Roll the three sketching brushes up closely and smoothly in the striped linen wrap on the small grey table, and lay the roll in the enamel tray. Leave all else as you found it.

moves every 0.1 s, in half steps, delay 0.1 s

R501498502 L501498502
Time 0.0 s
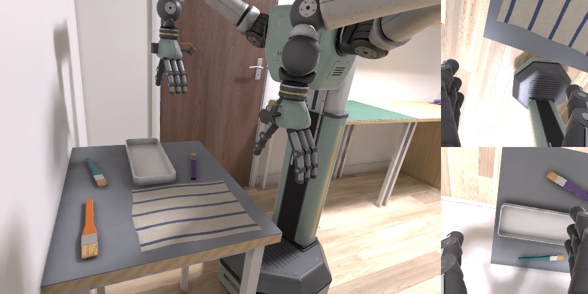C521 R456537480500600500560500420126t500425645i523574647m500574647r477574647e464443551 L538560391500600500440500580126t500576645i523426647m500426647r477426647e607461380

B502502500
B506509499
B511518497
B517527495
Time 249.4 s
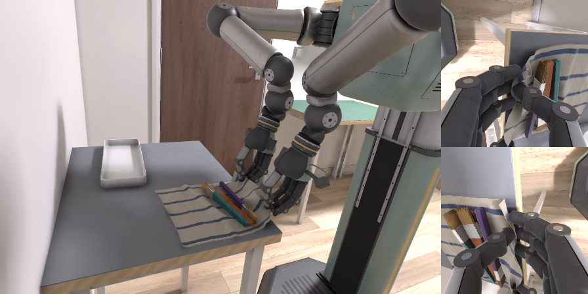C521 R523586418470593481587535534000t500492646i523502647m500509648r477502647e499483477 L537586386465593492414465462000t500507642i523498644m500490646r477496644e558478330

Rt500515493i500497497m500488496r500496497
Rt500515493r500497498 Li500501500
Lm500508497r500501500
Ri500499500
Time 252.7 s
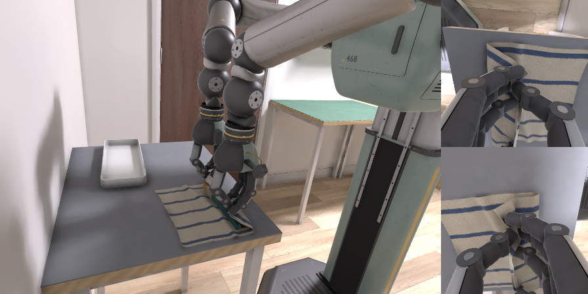C521 R496580407501600500593499538000t500495645i523498644m500511649r477499644e500476473 L511580374500600500408500461000t500506644i523503644m500490648r477499644e559472330

R493510498501496502500t500505497i500505501m500491496r500504501 L492508496500498500500t500496498i500495501m500507497r500497501
R496502499500494500500t500495499i500512502m500499497r500512502 L495502497500494500500t500505500i500487502m500500498r500490502
R495498497498496501500t500488500i500516502m500504497r500515502 L497498499t500511501i500483502m500495498r500486502
R495498497t500487501i500513502r500513502 L496498499t500512501i500486502m500494499
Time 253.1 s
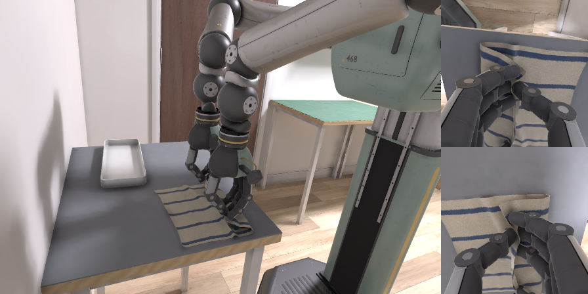C521 R494582406500600500591500540000t500494644i523505645m500511647r477506645e500478471 L509582373500600500409500459000t500508643i523495645m500490647r477494646e558474331

R492498496m500505500 L491498497t500509501i500492501m500495500
R487500493t500497501i500502501m500501501r500502501 L487502493t500503501i500498501m500499501r500498501
R478504490t500498500i500502500m500502500r500502500 L480504489t500502500i500498500m500499500r500498500
R473508487t500498500i500502500m500502500r500502500 L473508487t500502500i500497500m500498500r500497500
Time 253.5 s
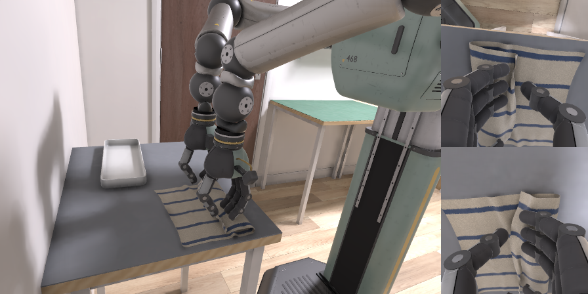C521 R491582405500600500591500541014t500483645i523515647m500515647r477515647e500478471 L506583372500600500409500459015t500517645i523485647m500485647r477485647e557474331

R470510484t500496500i500504500m500504500r500504500 L470510484t500504500i500496500m500496500r500496500
R470510484t500498500i500502500m500501500r500502500 L470510484t500502500i500498500m500498500r500498500
R471500486t500496500i500504500m500504500r500504500 L471500486t500504500i500496500m500496500r500496500
R476492489t500494500i500506500m500506500r500506500 L476492489t500506500i500494500m500494500r500494500
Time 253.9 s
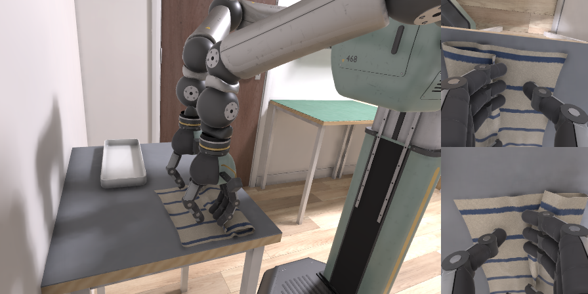C521 R484585401500600500591500541019t500481645i523518647m500518647r477518647e501480466 L499585369500600500409500459020t500520645i523482647m500482647r477482647e555477334

R486490494t500494500 L486490494
hold
R503498501
hold
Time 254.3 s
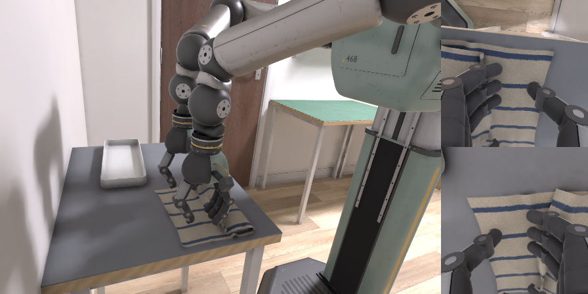C521 R481583400500600500591500541031t500475645i523523647m500523647r477523647e502479464 L496583368500600500409500459031t500525645i523476647m500476647r477476647e554476336

R504498499500496500500t500499500i500502500m500502500r500502500 L507496496t500502500i500498500m500498500r500498500
R512492490500478500500t500495500i500505500m500505500r500505500e507488481 L525488478t500505500i500495500m500495500r500495500
R519486481500462500500t500492500i500508500m500508500r500508500 L543478457t500509500i500492500m500492500r500492500
R525482473500450500500t500489500i500510500m500510500r500510500 L552474444500502500500t500511500i500490500m500490500r500490500
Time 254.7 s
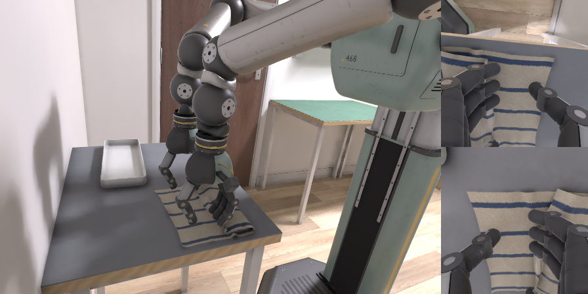C521 R482583399500600500586500551037t500472645i523527647m500527647r477527647e502478463 L499582364500600500409500459037t500528645i523473647m500473647r477473647e556475333

R530482470501442502500t500488500i500511500m500511500r500511500 L555474441e546472444
R532482467500436500500t500488500i500512500m500512500r500512500 L555472441500502500500
R530488468500432500500t500488500i500512500m500512500r500512500 L556472443
R528502468500430500500t500488500i500512500m500512500r500512500 L552474446500502500500
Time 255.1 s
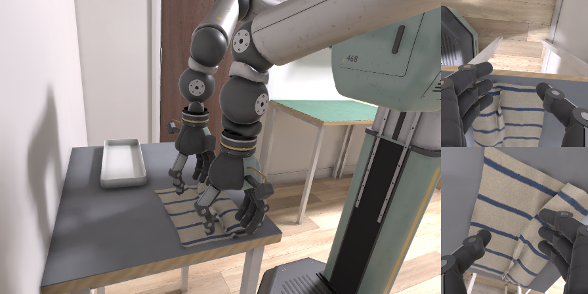C521 R488579392500600500556500583063t500459645i523540647m500540647r477540647e504473457 L510576351499600500408499460054t500537645i523465647m500465647r477465647e566469320

R527516471500430500500t500487500i500511500m500511500r500511500 L546476452
R521528479500432500500t500487500i500511500m500511500r500511500 L535482464
R515536489500432500500t500487499i500511499m500511499r500511499 L526486475499502498500
R509536495500436500500t500488499i500512499m500512499r500512499 L514492490
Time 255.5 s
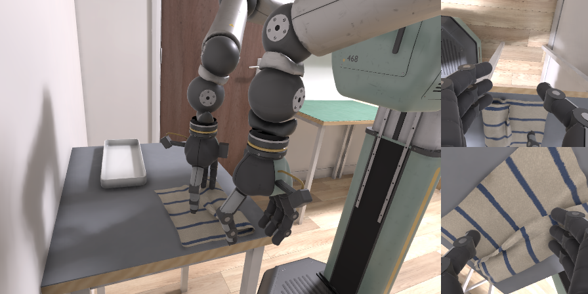C521 R493584386500600501506499600091t500445645i523554647m500554647r477554647e508472448 L519572341499600500408499461055t500537645i523465647m500465647r477465647e577466311

R503536501500440500500t500488500i500512500m500512500r500512500e504526486
R500538506496446501500t500489500i500511500m500511500r500510501e494538506
R498538507494456500500t500490500i500509500m500509500r500508502e491532513 Le495500504
R497530505492474500500
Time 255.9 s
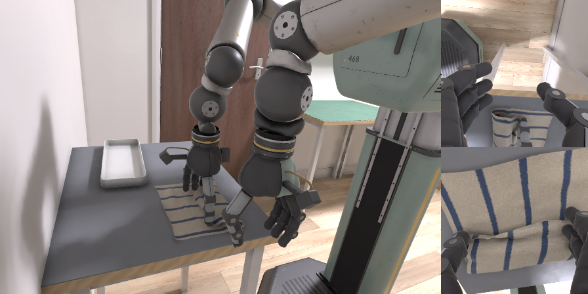C521 R494587385500600505465495594119t500432645i523569647m500569647r477581641e511475443 L521572340500600500408500462055t500537645i523465647m500465647r477465647e579466310

Rr500490507
Rr500493503
hold
Rr500496500
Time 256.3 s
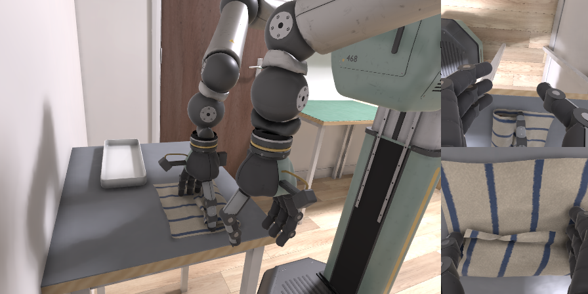C521 R493590385500600501458499591126t500425644i523572646m500572646r477575646e510477445 L520572341500600500408500462055t500537645i523465647m500465647r477465647e578465310

hold
Rr500497500
hold
Ri500499500r500498501
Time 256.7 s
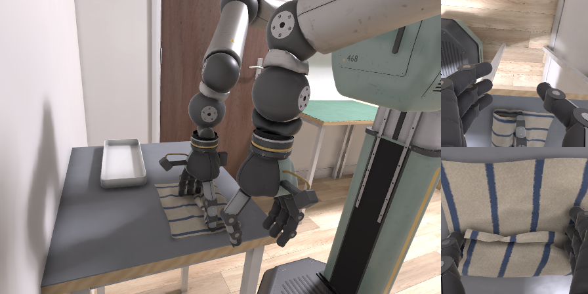C521 R493590385499600501458499591126t500426644i523573646m500572646r477572646e509477445 L520572340500600500408500462055t500537645i523465647m500465647r477465647e579465310

R501502504500512500500t500502501
R501502504500530500500
R501500502500550500500
R501502502500568500500t500502501
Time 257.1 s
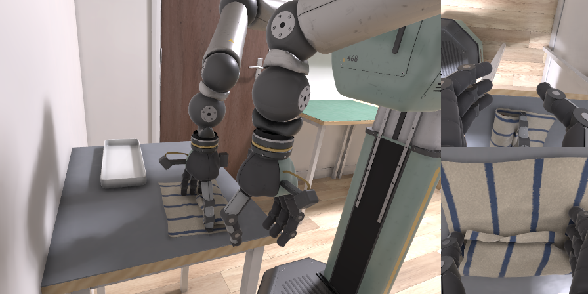C521 R493590385500600501471499596126t500426645i523572646m500572646r477573646e509478446 L520572340500600500408500462055t500537645i523465647m500465647r477465647e579465310

R501502502500582500500
R501502504502588499500r500497501
R501502504502592499500
R499502504500594500500t500502501
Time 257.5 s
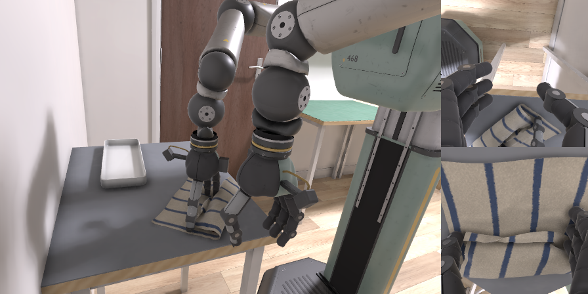C521 R494590385500600501529499596126t500426645i523572646m500572646r477572646e508483448 L520572340500600500408500462055t500537645i523465647m500465647r477465647e579465310

R499502504502594499500r500498501
R499502504502592499500
R499502504502592499500
R500502506502594499500
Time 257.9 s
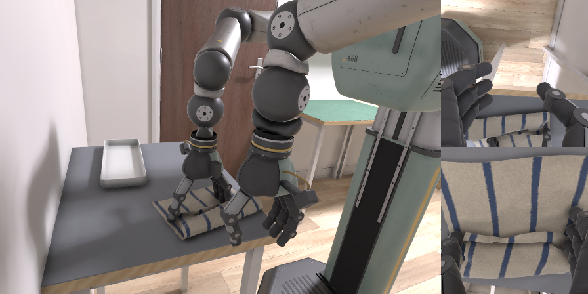C521 R493590384501600500582500557126t500426645i523572646m500572646r477572647e507488450 L520572340500600500408500462055t500537645i523465647m500465647r477465647e579465310

R502502506502592499500t500503501r500499501
R502502506502592499500
R501502504501592497500
R499502504501594497500
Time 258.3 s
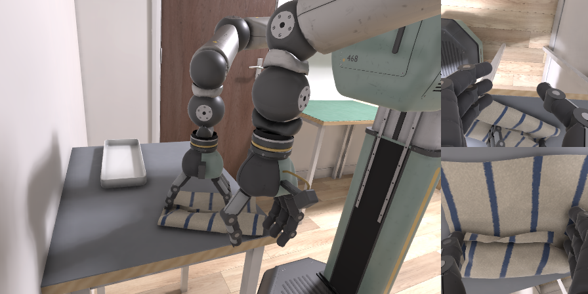C521 R494590385500600499600500494126t500427645i523572646m500572646r477572647e507494452 L520572340500600500408500462055t500537645i523465647m500465647r477465647e579465310

R500502506501594497500
R500502506501594497500
R500502506499592498500
R502502506499590498500
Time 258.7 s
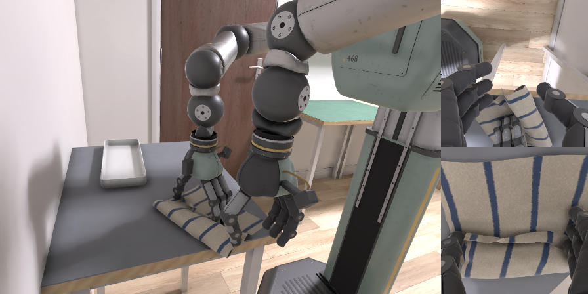C521 R493590385500600499574499433126t500427645i523572646m500572646r477572647e507498453 L520572340500600500408500462055t500537645i523465647m500465647r477465647e579465310

R502502506499578498500t500502501r500499500
R501502504499562498500
R501502504499538498500
Rt500502500
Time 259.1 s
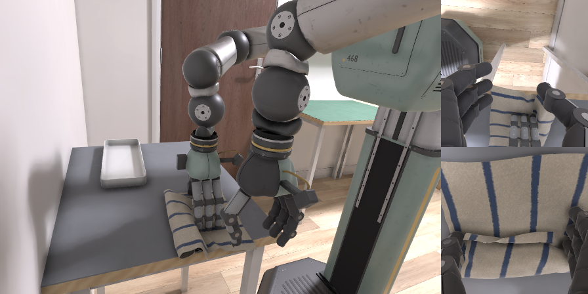C521 R493591385500600499532499405126t500426645i523572646m500572646r477572647e508502454 L520572340500600500408500462055t500537645i523465647m500465647r477465647e579465310

hold
hold
R501486504r500499500e496484499
R501470504499498498500t500503501i500498500m500498500r500498500e492462500 L501498502502500499500
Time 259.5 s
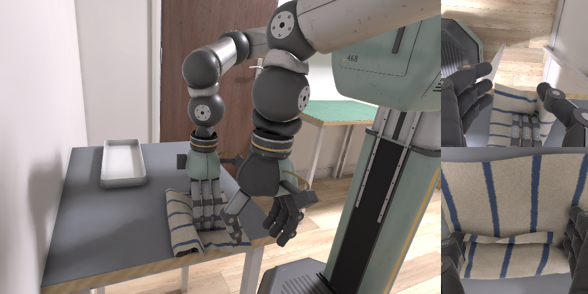C521 R493591385500600499530499405126t500427644i523572646m500572646r477572647e508502454 L520572340500600500408500462055t500537645i523465647m500465647r477465647e579465310

R502454506499472498500t500506500i500494500m500494500r500495499e489440504 L501498502501500497500
R503450510499442498500t500508500i500491500m500491500r500493500e489426504 L501498504501500497500
R507458523499428496500t500510500i500490500m500490500r500491500e489420512 L501500516501500497500
R509468537499426496500t500509500i500490500m500490500r500490500e485422519 L497504530501500497500
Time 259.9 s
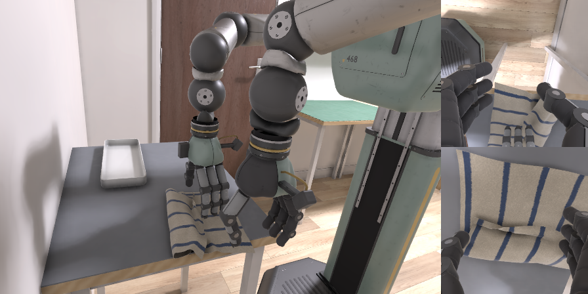C521 R494582386501600499556498417113t500434645i523564647m500564647r477565647e505491455 L520572341502600501408502462055t500537645i523465647m500465647r477465647e578465310

R512482545499428496500t500507500i500490500m500490500r500489500e489446526 L493508550501500496500
R513494550499428496500t500506500i500489500m500489500r500489500e489468533 L492512568
R514498552499426496500t500506500i500489500m500489500r500489500e490478535 L491514578501500497500
R515498550497426497500t500507499i500489500m500489500r500489500e493480531 L489512581501500497500
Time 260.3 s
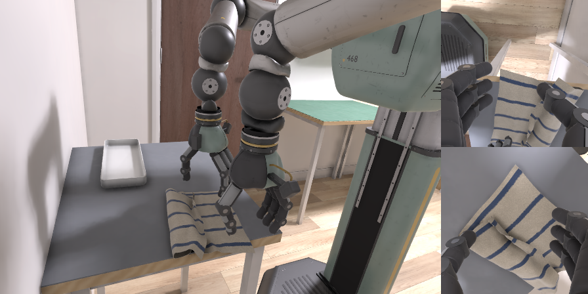C521 R496579395505600500591496459091t500442645i523551647m500552647r477552647e503478461 L518574352504600502408505462055t500537645i523465647m500465647r477465647e572467315

R515498548497428497500t500508499i500489500m500489500r500489500 L489514581501500497500
R514498546499428496500t500508500i500490500m500489500r500489500 L490514576501500497500
R512498540499426496500t500509500i500495500m500495500r500495500 L491512566
R512500532499430496500t500510500i500496500m500496500r500496500 L494508548501500497500
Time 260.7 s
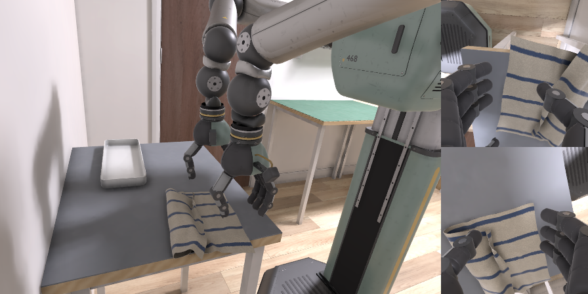C521 R499578405507600502599493513070t500450645i523539647m500539647r477539647e501473469 L516577369507600503408507462055t500537645i523465647m500465647r477465647e563470324

R507498517499456498500t500510500 L498504526
Rt500501500i500497500m500497500r500497500 L502500508
R502498499t500505499i500495499m500495499r500495499
Rt500502500i500499500m500499500r500499500 L502498499
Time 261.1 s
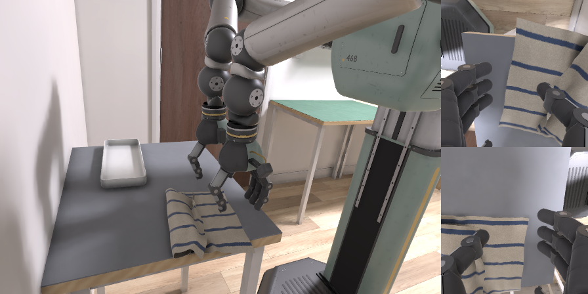C521 R500579408508600503592492539060t500458645i523536647m500536647r477536647e501471471 L515578374508600503408508462055t500537645i523465647m500465647r477465647e560472328

R504500499t500503500r500499500 L501500497
R510508491t500502500i500502500m500502500r500502500 L502508487
R516516478t500502500 L504516474
R523524468i500501500m500501500 L508526464
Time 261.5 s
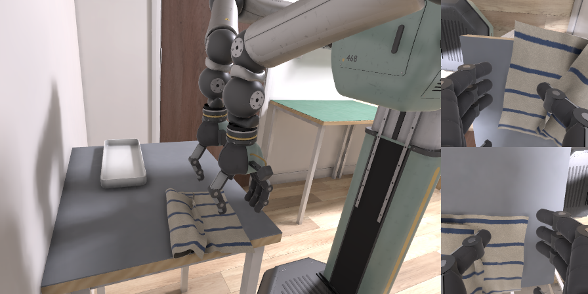C521 R501580407508600503592492538056t500461645i523535646m500535646r477535646e501471470 L515580372508600503408508462055t500537645i523465647m500465647r477465647e560472328

R525530467 L507532462
R518534478 L506534473
R510534491 L505532488
R504526499 L502524499e494510506
